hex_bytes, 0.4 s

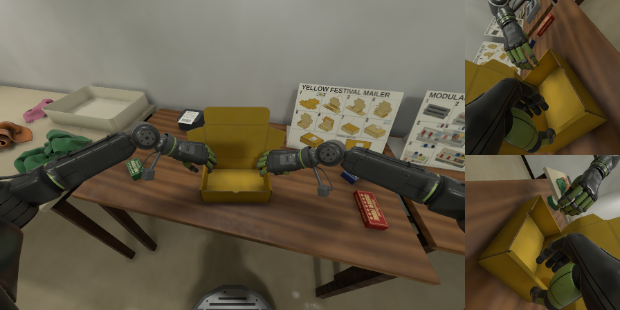R 135 489 393, -14 91 40, -99 -15 -1, 40, tips 12 20 123, 23 72 126, 0 77 128, -12 72 121, -28 74 109. L -105 458 384, 10 96 25, -99 11 0, 30, tips 14 -24 125, 21 -69 125, 4 -69 126, -13 -70 121, -27 -72 109. Base. Head 0 45. Camera 585, 0 71 71, 100 0 0

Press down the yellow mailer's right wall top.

81F7BF9E173152E7819B281E80F80C8008008008107E87F8800800800800800800800800800800800800AE9800800800800800800800800800800800800800800800800800800800800
